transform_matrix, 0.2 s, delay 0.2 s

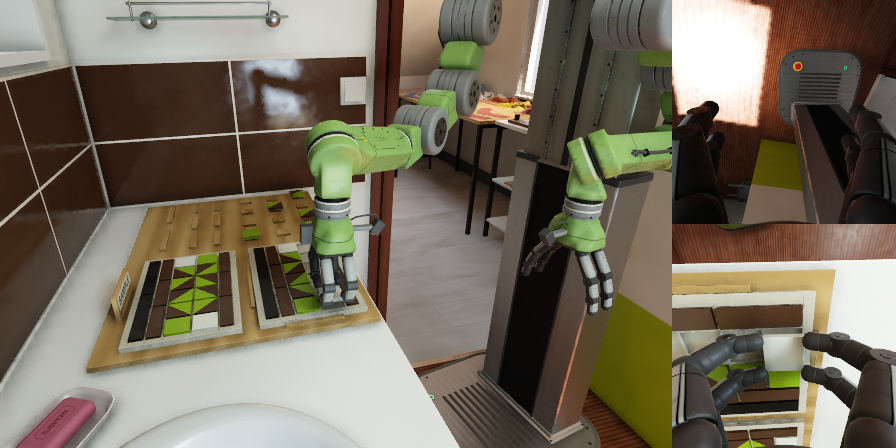R 559 78 37, 5 3 -100, 17 99 4, 34, tips 18 -25 130, 18 24 130, -18 24 130, -18 -25 130. L 126 201 6, 0 0 -100, 0 -100 0, 126, tips 18 74 147, 18 -74 147, -18 -74 147, -18 74 147. Base. Camera 804 660 456, -37 -83 -41, -91 41 -2
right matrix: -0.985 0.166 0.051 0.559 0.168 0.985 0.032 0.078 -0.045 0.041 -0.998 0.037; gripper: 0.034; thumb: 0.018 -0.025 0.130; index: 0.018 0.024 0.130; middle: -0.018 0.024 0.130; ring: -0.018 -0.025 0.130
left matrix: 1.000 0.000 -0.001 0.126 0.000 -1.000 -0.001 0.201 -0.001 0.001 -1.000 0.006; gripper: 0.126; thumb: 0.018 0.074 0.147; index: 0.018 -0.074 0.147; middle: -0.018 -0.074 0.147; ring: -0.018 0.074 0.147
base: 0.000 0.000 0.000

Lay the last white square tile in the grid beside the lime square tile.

right matrix: -0.985 0.166 0.056 0.560 0.169 0.985 0.040 0.078 -0.048 0.049 -0.998 0.036; gripper: 0.019; thumb: 0.018 -0.021 0.128; index: 0.018 0.019 0.128; middle: -0.018 0.018 0.128; ring: -0.018 -0.018 0.128
left matrix: 1.000 0.000 0.000 0.126 0.000 -1.000 0.000 0.200 0.000 0.000 -1.000 0.006
